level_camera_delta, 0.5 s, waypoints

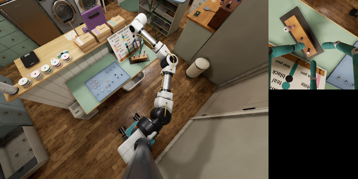R 45 747 714, 0 100 1, -74 1 -68, 46, tips 0 -29 199, 26 15 200, -26 15 200. Base. Camera 952, 0 93 36, 100 0 0

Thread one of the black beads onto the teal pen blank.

R382577396499500500500i500500500m500500500 B500500500
